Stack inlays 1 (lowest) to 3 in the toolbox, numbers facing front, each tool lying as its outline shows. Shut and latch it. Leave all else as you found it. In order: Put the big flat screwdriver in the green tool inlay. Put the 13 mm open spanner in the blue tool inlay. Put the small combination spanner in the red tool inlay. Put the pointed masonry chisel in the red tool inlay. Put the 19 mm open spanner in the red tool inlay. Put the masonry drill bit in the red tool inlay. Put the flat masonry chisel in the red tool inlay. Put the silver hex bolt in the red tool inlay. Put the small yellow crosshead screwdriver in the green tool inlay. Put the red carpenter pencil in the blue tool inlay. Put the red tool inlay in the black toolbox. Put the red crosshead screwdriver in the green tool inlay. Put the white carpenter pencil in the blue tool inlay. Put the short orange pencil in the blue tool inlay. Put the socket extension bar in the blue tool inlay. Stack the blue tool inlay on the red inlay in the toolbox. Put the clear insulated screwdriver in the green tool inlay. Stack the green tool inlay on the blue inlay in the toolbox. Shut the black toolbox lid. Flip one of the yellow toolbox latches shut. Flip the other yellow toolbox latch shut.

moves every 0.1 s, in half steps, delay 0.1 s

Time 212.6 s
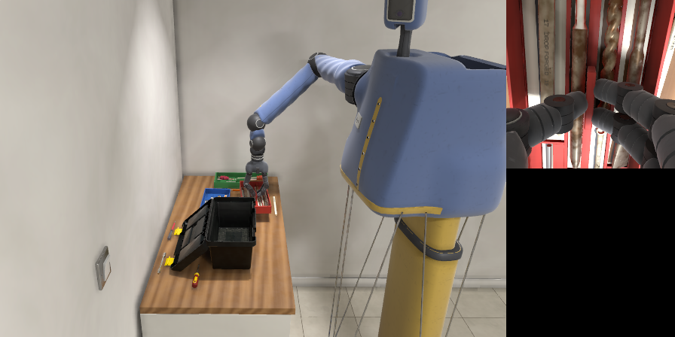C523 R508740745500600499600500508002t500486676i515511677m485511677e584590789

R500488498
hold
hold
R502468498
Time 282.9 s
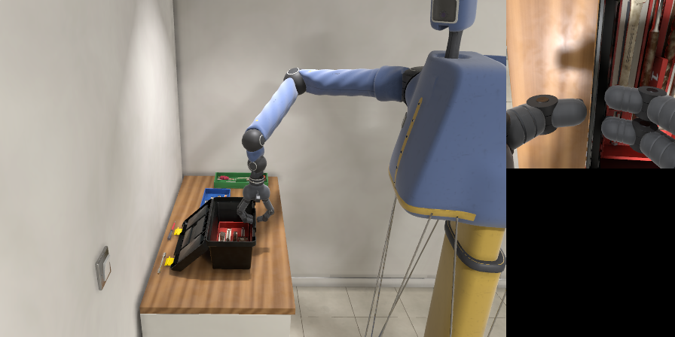C523 R506732655500600500400500499013t500486659i515521660m485521660e552601741

hold
Rt500503500
Rt500499500
Rt500503497i500495498m500495498
Rt500508493i500491496m500491496
R505498497t500513491i500487494m500487494
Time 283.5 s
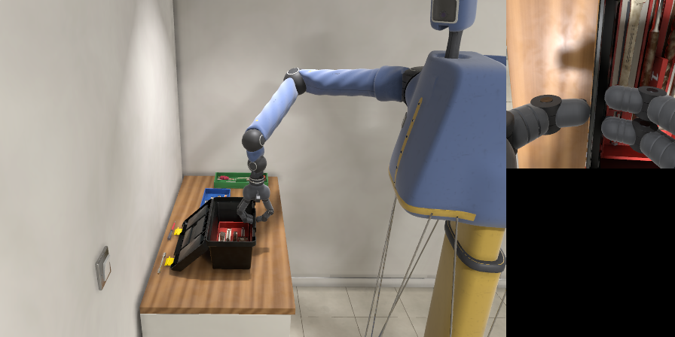C523 R506732655500600500400500499010t500488658i515521660m485521660e552601741

R521496497
R537496498i500487494m500487494
R551496499
R557496498
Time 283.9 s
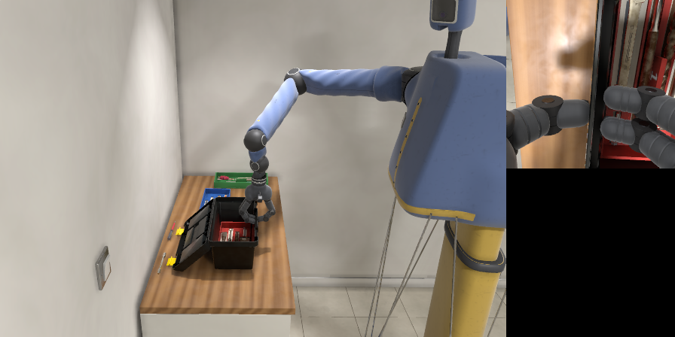C523 R510732655499600500400499499008t500490657i515520660m485520660e554602744

R557496498
R555496497e517500519
R555496497e515498517
R555496497e516504515
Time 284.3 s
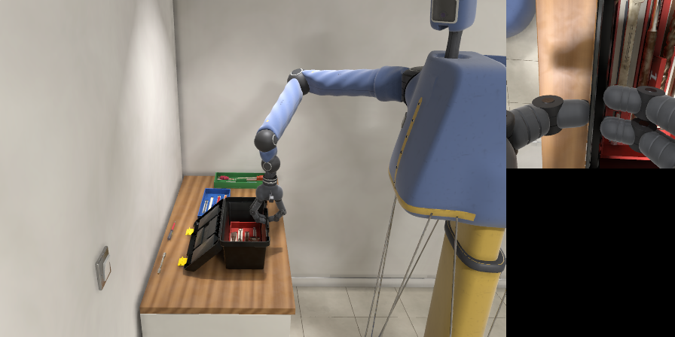C523 R522732656499600500400499499008t500489658i515520660m485520660e557602747

R549496496e516508515
R539496496t500509494i500490495m500490495e512504512
R525496498t500503498i500497498m500496498e509500510
Rt500499500i500501500m500501500e505502505
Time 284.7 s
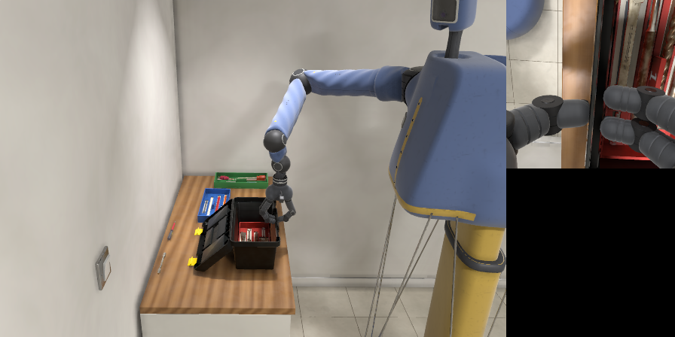C523 R530732655499600500400499499008t500489658i515520660m485520660e559603749

Rt500498500i500502500m500502500
Rt500496500i500503500m500503500
Ri500503500m500503500
Rt500493500i500501500m500501500
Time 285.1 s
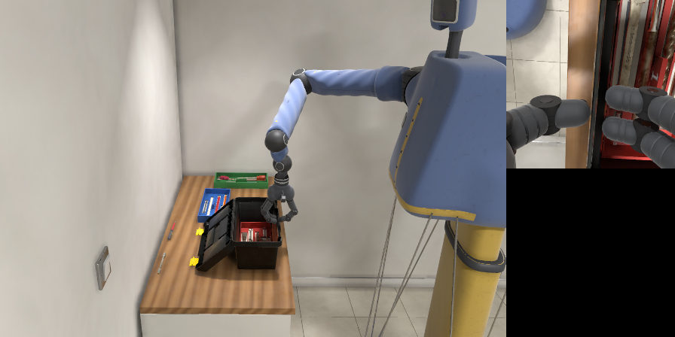C523 R531732655500600500400500499014t500486658i515523660m485523660e559603749

Rt500493501i500498500m500498500
Ri500497500m500497500
hold
Rt500498500
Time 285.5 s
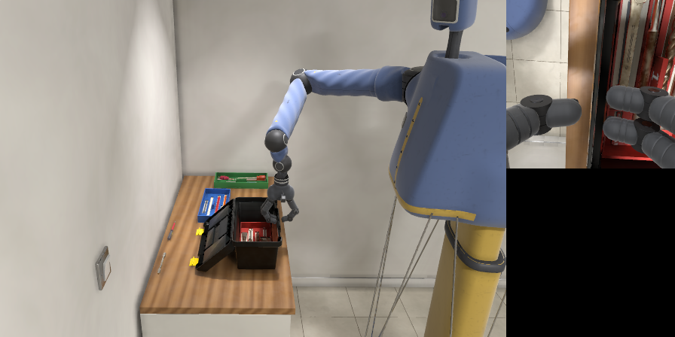C523 R531732655500600500400500499020t500479659i515522660m485522660e559603749

Rt500499500
Ri500498500
Rm500499499
Ri500498499m500498499
R503488496
R503466496
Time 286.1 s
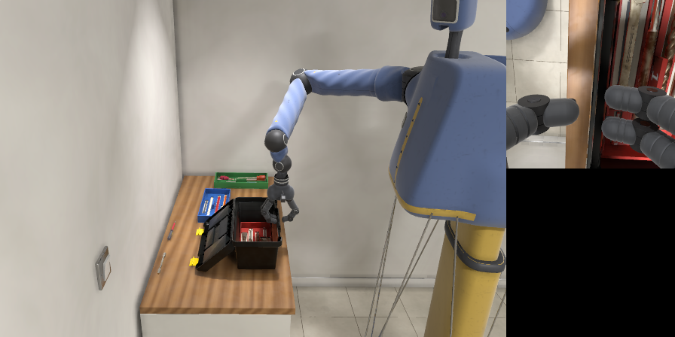C523 R531731655500600500400500499020t500478659i515521660m485521660e559603749

R502442498m500499500e506462513
R502424498e508452515
R501424496i500501500m500501500e506458511
R500440498e506464511
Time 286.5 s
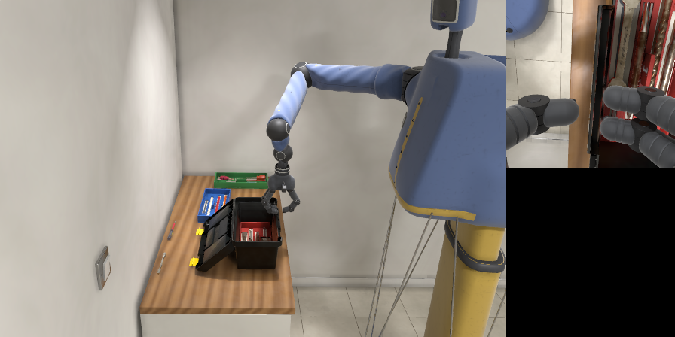C523 R531716655499600500400499499019t500478659i515520660m485520660e560594751

R500464498
hold
hold
hold
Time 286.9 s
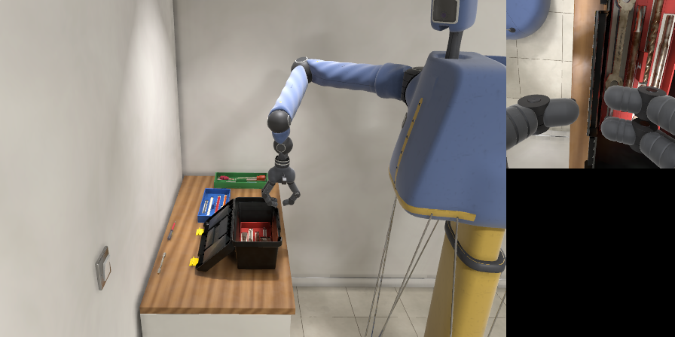C523 R531712655500600500400500499020t500478659i515521660m485521660e560591751

hold
R479496492500492500500t500491500i500508500m500508500
R454496486502482498500t500484503i500517505m500517505e475488478
R426498479504472499500t500483509i500516509m500516509e450460449
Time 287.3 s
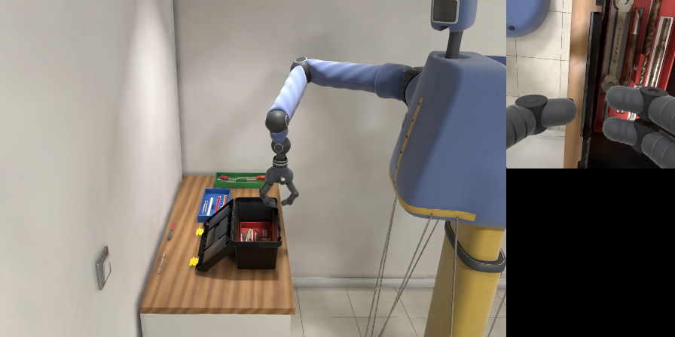C523 R526712654500600501400500492035t500471659i515528661m485528661e557589748

R407498474506464499500t500487510e442456437
R397496472506462499500i500507506m500507506e444474434
R399498475506460501500t500497503e450488435
R398494477508460503500e454488437
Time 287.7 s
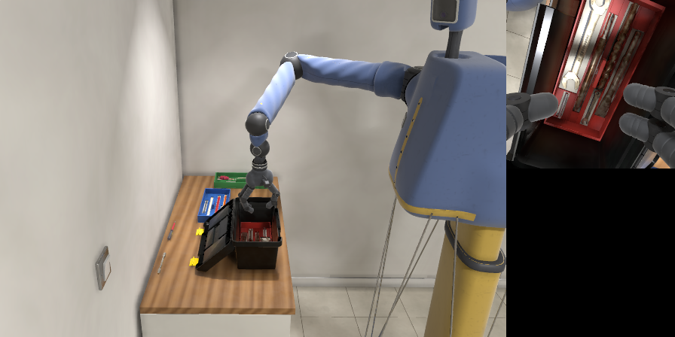C523 R503712649501600505407503464060t500458669i515541670m485541670e544582733

R398496477508460503500t500497501e453488431
R397498474506460503500t500500499e457492432
R395496472506460503500e459494430
R397498472508460503500t500501499e460498426
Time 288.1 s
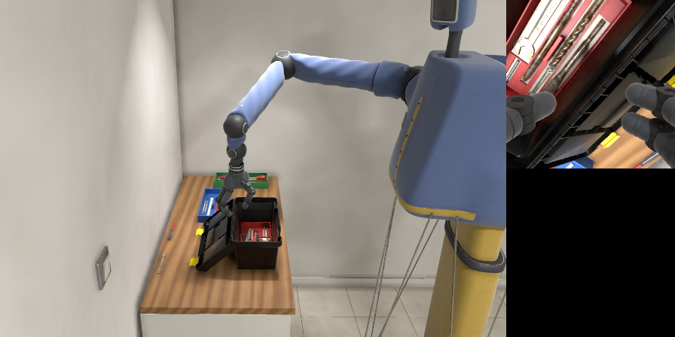C523 R480712644499600509423505437062t500457669i515542671m485541671e534579717

R399496475507460505500e464494427
R399498475507460505500e467502430
R397496474505460507500e471512432
R399496475505460507500e475512435
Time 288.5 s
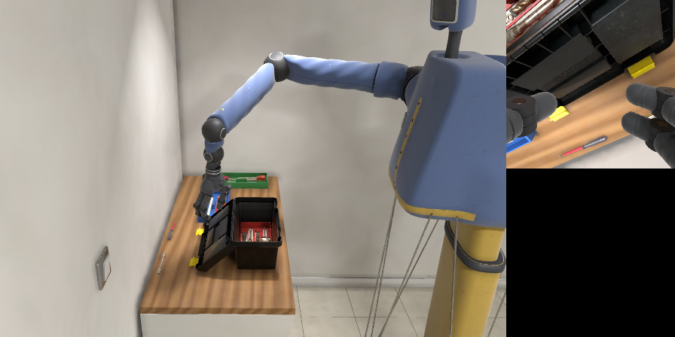C523 R456712639494599512446507416062t500457669i515542671m485541671e526579700

R399498475505460507500e475510431
R397496474505460507500e475506423
R399498475505460507500e477512421
R401508475505462509500e480524424
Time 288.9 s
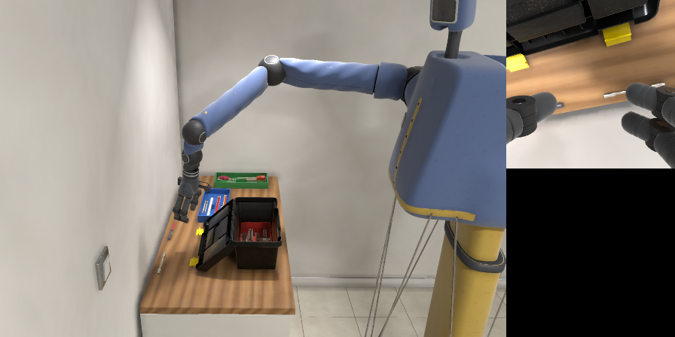C523 R432712634487598512474509404062t500457669i515542671m485541671e521580683

R407524476505464509500e481538420
R424554481503470509500e484558426
R445578487503478509500
R475602494501488506500
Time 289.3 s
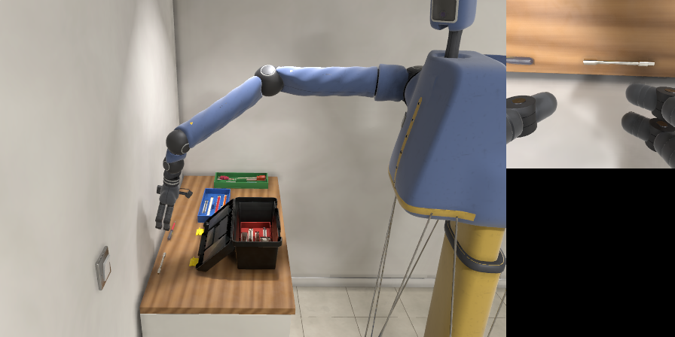C523 R416721630482598511494510401062t500457669i515542671m485541671e518585670

R492604497
R500602502
R499594506
R492568513
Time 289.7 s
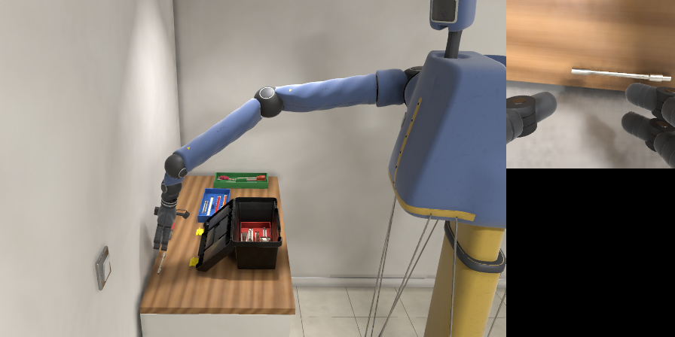C523 R413743630480597510498510401062t500457669i515542671m485541671e518604661

R487540518
R492516513e508546475
R502504502
hold
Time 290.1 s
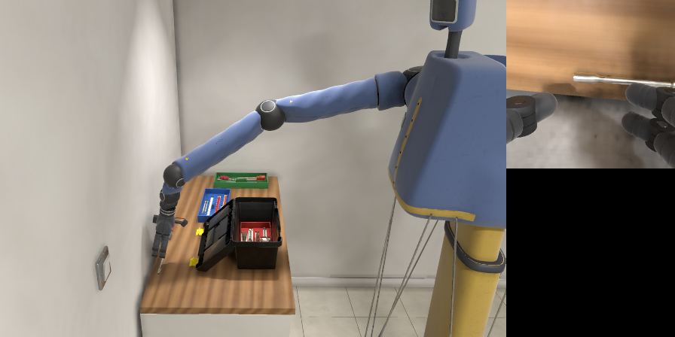C523 R410751633479597510498510401062t500457669i515542671m485541671e520616656

R504498499
R504502499
R506518499502498500500
R509534497502496500500
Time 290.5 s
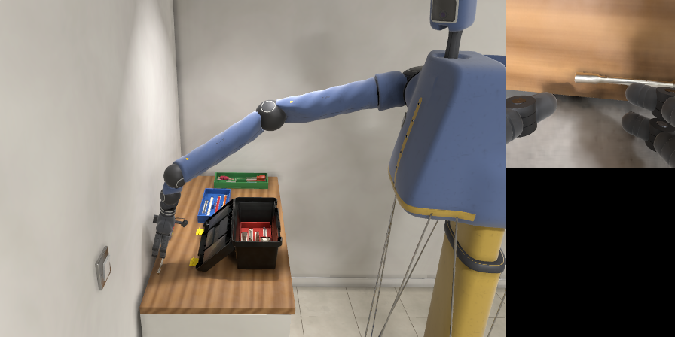C523 R410753633479597510498510401062t500457669i515542671m485541671e520617655

R509534497500496500500
R506526501
R506524501
R506522501502500500500
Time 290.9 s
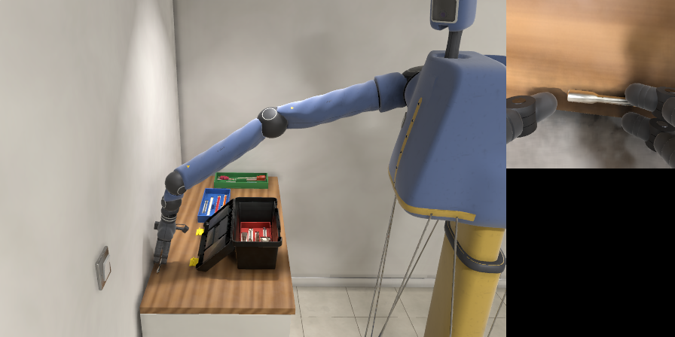C523 R410759632479597509500509400061t500457669i515540669m485541671e522623652

R506522501
Ri500503504
Ri500504505
R507518505i500505506
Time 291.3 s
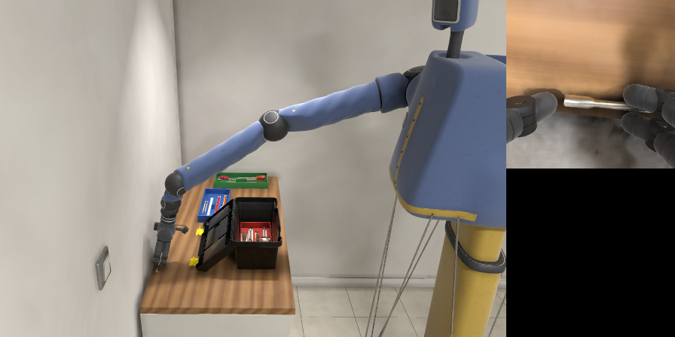C523 R410760632480598508500508400060t500457669i515539667m485541671e522625650

R507516505i500506506
R507508505i500507507
R510502504i500507507
R522504502
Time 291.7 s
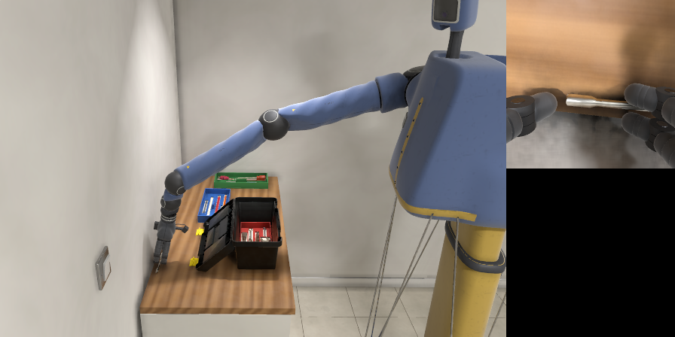C523 R410759633480598508500508400061t500457669i515541670m485541671e522623652

R535506500i500506505
R544508501
R547510500i500507503
R547510498
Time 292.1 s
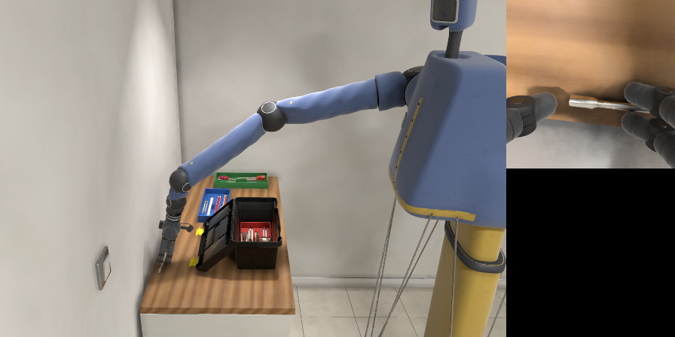C523 R417758633479597509500509400061t500457669i515541672m485541671e521618664

R547510498i500507502e500496522
R543510499
R536510500i500507501
R525510498e506518503
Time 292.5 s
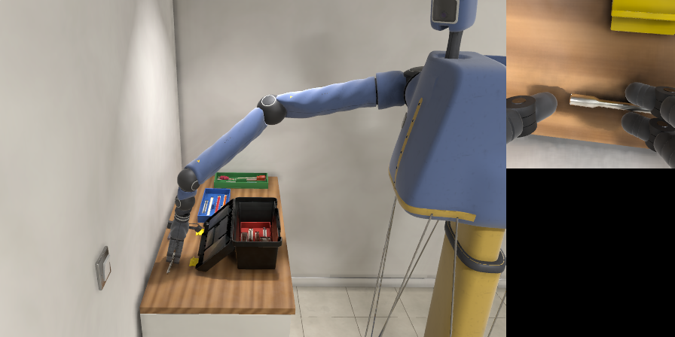C523 R424758633479597509500509400062t500457669i515542672m485541671e521614672

R512508498t500502498i500500496m500496494
R508496499499498492500t500509491i500489489m500489489
R504482499496498485500t500509495i500497500m500499500
R498460500493500481500t500508497i500494500m500497501
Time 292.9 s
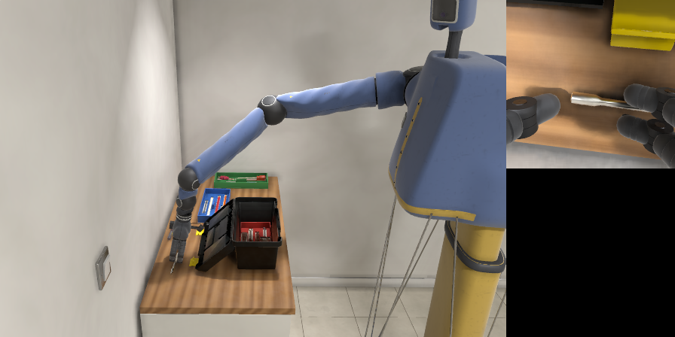C523 R426757633484599507501507400048t500464663i515536665m485534664e521615672

R500452498490500478500t500512496i500491499m500493500
R500456500491500480500t500496499i500498493m500498493
R502468500494500485500t500494496i500501493
R502482498497500491500t500494498i500502496m500502497
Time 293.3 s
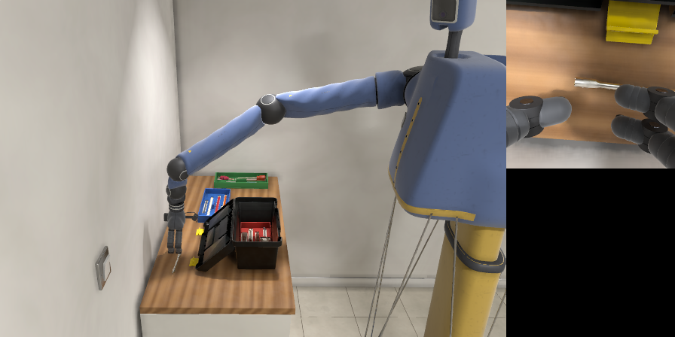C523 R426749633498600500501500400043t500466661i515533662m485532661e520613666

Rt500500498i500498498m500498499
Rt500502500
Rt500499501i500499499m500499499
Rt500507497i500493498m500493498
Rt500502499i500499500m500499500
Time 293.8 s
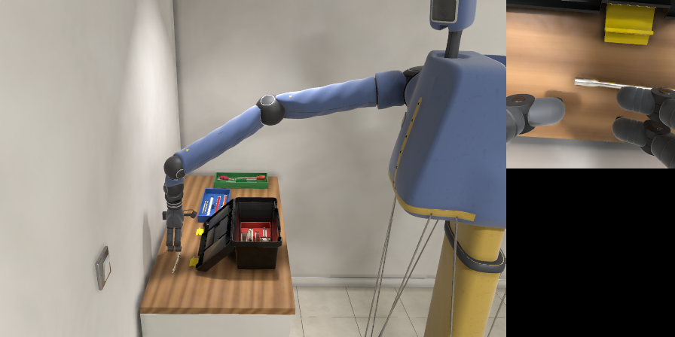C523 R426748633500600500501500400042t500466659i515531660m485531660e520613664

R504496499t500501500m500501501
R506496501
hold
hold
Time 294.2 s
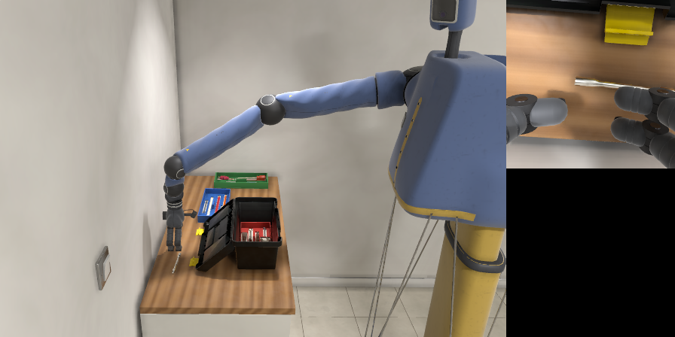C523 R426748633500600500501500400039t500468658i515530660m485530660e520613665

hold
R503478494500510500500t500509500i500492500m500491500
R504462490500522500500t500512500i500488500m500488500
R504466487500540500500t500511500i500489500m500488500
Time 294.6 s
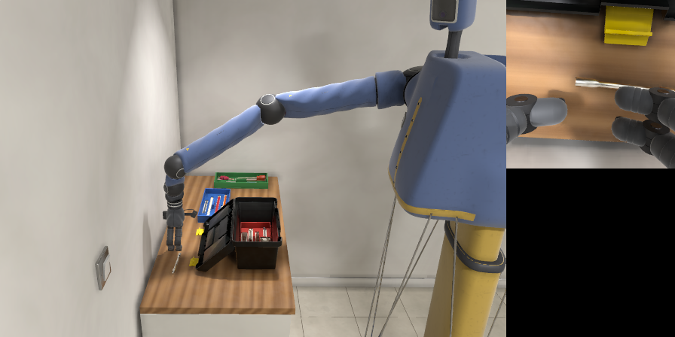C523 R426747633500600500498500400036t500470659i515529660m485529660e520612666

R507482481498556498500t500499499i500500499m500499499
R504492478500564500500t500503497i500497498m500496497
R502496476500566500500t500500501i500498500m500498500e501524468
R504498476500566500500t500503501e500522465
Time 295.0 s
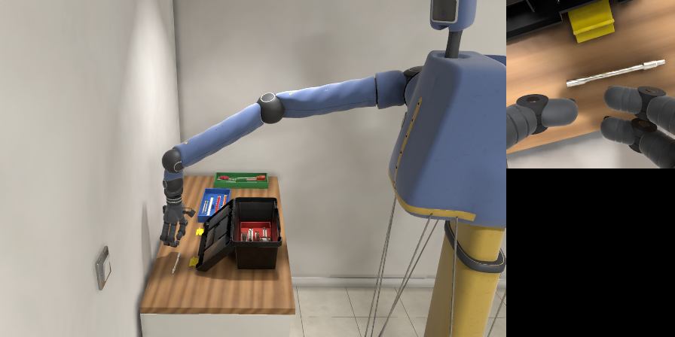C523 R426742629500600500454500411018t500479657i515520659m485519659e520613666

R504496478500566500500t500500501i500500501m500500501
R506498477500568500500t500507497i500495498m500495498
R504498476500568500500t500502500i500499500m500499500
R504498476500566500500t500503499i500498499m500497499
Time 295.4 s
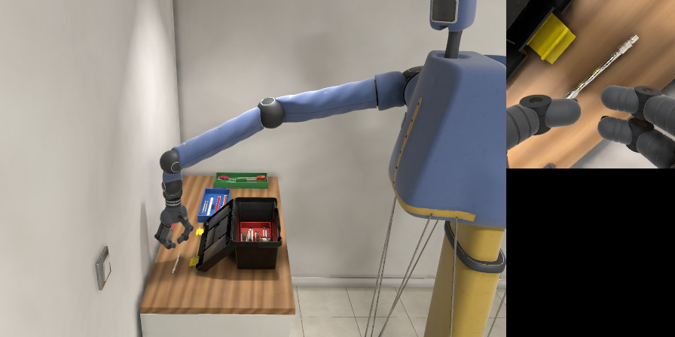C523 R426742624500600500416500446011t500483657i515516659m485516659e521618662

R504502474500564500500t500498501i500501501m500502501
R504514476500564500500t500499501i500501501
R503528480500558500500
R506538487500536500500
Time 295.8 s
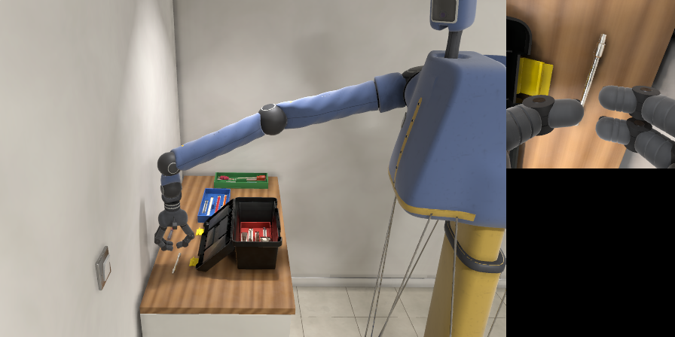C523 R426745619500600500400500494012t500482658i515516659m485517660e522624654

R505536493500514502500
R505522497
R504504501
hold
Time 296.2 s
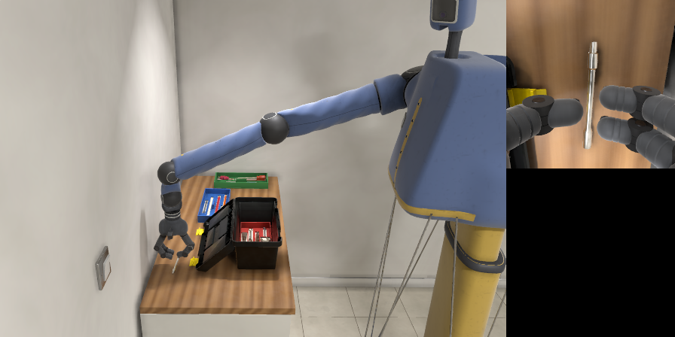C523 R426752618500600500400500505012t500482658i515517660m485517660e523627651

hold
hold
hold
R505520497
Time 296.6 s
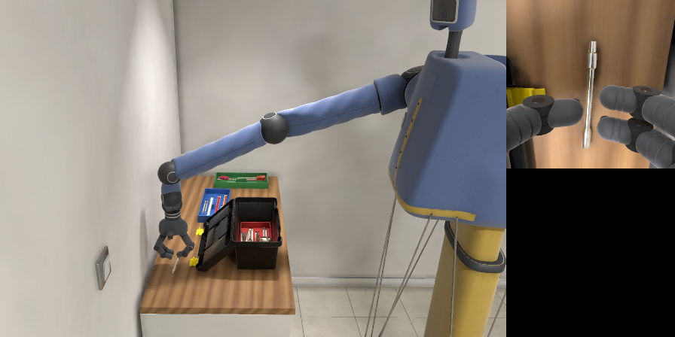C523 R426752618500600500400500505012t500482658i515517660m485517660e523627651

R505540497e509528400
R505540493e515528389
R505526495e518526408
R507520497502498502500e515524438
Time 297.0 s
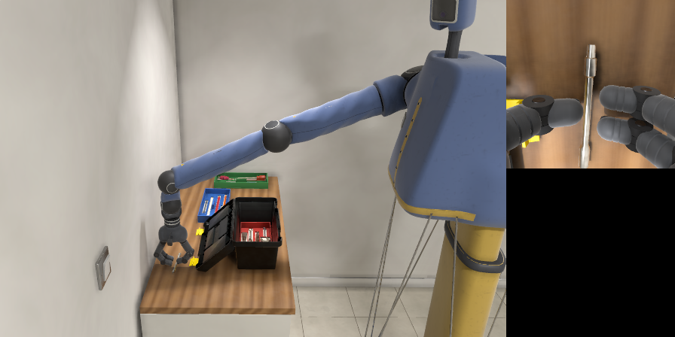C523 R425761618501600499400501505012t500482658i515517660m485517660e526632633

R508518499e509518473
R510514500e505512493
Re503508496
Rt500499501
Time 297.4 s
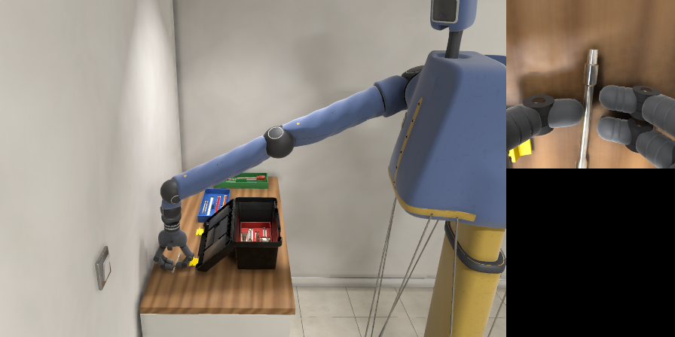C523 R425764617500600500400500504012t500482658i515517659m485517659e527634630

Ri500501501m500500501
hold
Re499504504
R512494500e495496519
R512492500t500504501i500496501m500496501e494492523
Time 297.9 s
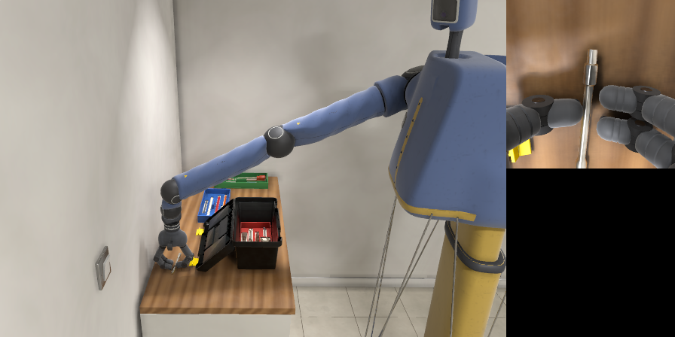C523 R425763617500600500400500504012t500482658i515517660m485517660e526633633

R510492502t500505500m500495500e499498508
Rt500505500i500495500m500495500e502504490
Rt500504500i500494500m500494500e505510485
Rt500499500i500499500m500495500e505510483
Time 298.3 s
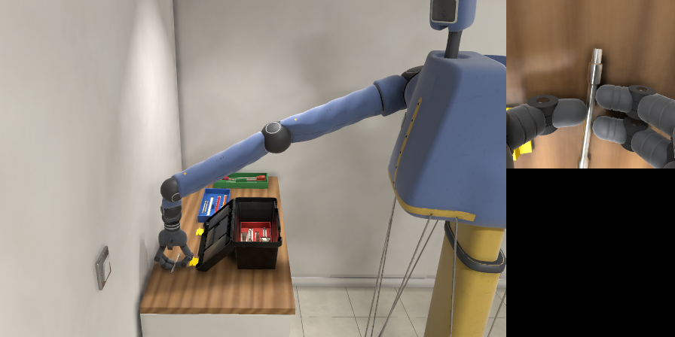C523 R425763618500600500400500504004t500486659i515513661m485512660e525631636

Rt500501499i500498499m500498499e505512483
Rt500502497i500498498m500499498e505512483
Rt500504498i500497498m500499498e504510487
R510492500e501504492
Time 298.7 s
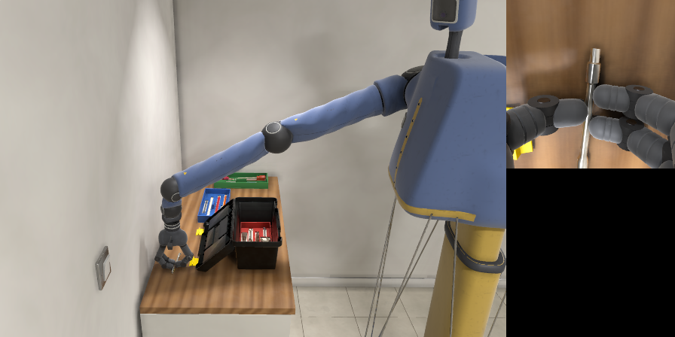C523 R425763617500600500400500504001t500486658i515511660m485510660e525631636

R510484500e496498499
R510472500e493486517
R508456499m500497499e487472530
R508448501t500504498i500497499e487466530
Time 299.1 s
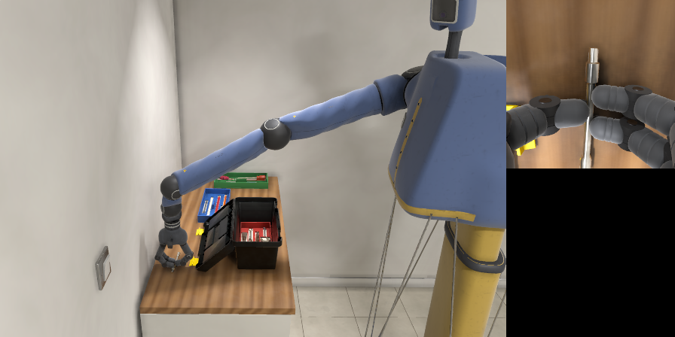C523 R425759617499600500400499504000t500487658i515510660m485510660e522625645

R510450500
R508460499t500505498m500496499
R504480499t500505497i500496498m500495498
Rt500506497i500495498
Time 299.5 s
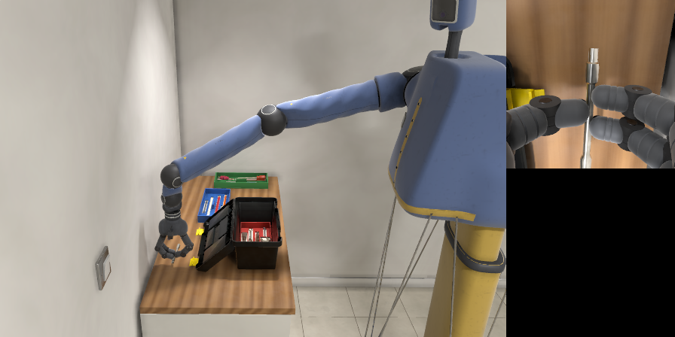C523 R426750618499600500400499504000t500487659i515510660m485510660e521619652

Rt500507496m500494497
hold
Rt500508495i500494497m500493496
hold
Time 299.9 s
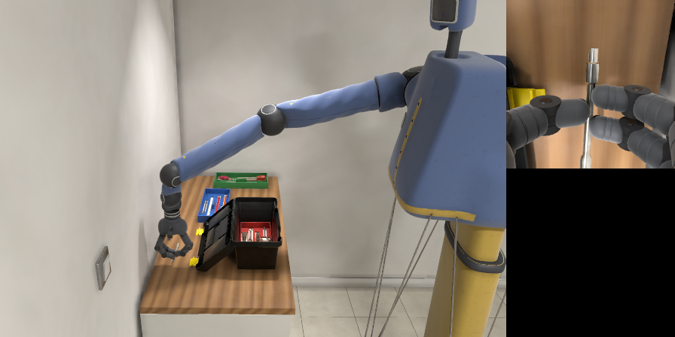C523 R426750617500600500400500504000t500488659i515510660m485510660e521619652

R506496501
Rt500509495i500493497m500492496
hold
Rt500510494i500492496m500491495
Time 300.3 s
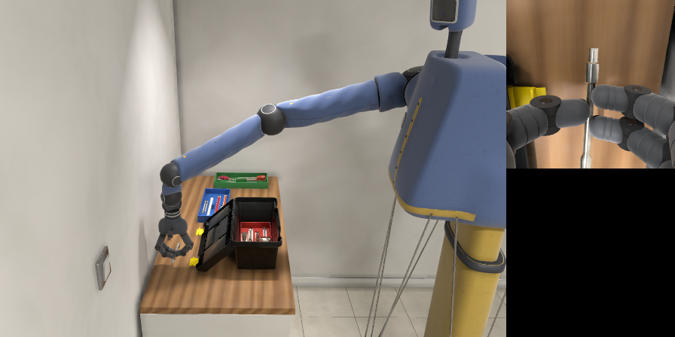C523 R426750618500600500400500504000t500488659i515510660m485510660e521619652

hold
R506494499t500511493i500491495m500490495
R506476501
R505454505500496500500t500512492m500490494
R507442530498480500500
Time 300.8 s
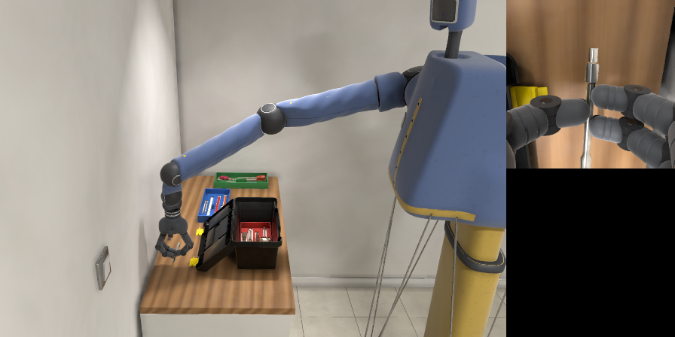C523 R426747618499600500400499504000t500488659i515510660m485510661e520615657

R513440557496460499500t500513491i500490494m500489493
R515458578494446497500
R516480586493440495500e505470552
R514494586493438495500t500514490i500489493m500488492e507478540
